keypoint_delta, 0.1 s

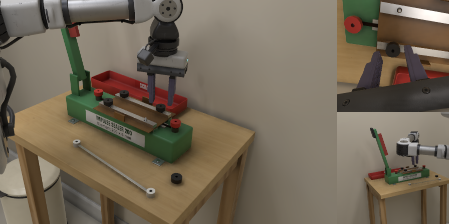R 0 373 723, 0 100 0, -98 0 22, 36. Base. Camera 487, 2 49 87, 100 -5 0

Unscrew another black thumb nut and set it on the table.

R500514500500500500500500500 B500500500
